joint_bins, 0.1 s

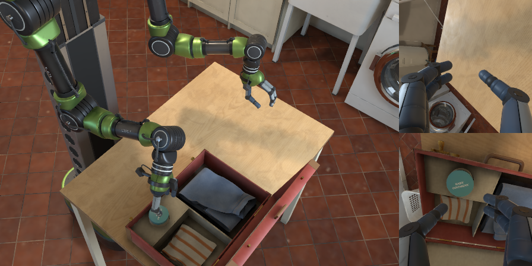R joints -10 6 104 -41 -97 -105, 531 -217 157, 10 -1 -99, -29 96 -4, 62, tips 0 -40 146, 12 39 146, -12 39 146. L joints 26 1 103 9 -107 -12, 521 371 117, 65 0 -76, -74 -25 -63, 45, tips 0 32 146, 12 -30 147, -12 -30 147. Torso joints 718. Base. Camera 974 -680 1323, -36 50 -79, 78 63 5

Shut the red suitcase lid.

128 129 126 128 129 128 125 128 128 128 128 128 128 128 128 128 127 129 127 128 128 129 91 128 128 128 128 128 128 128 128 128 128 132 127 128
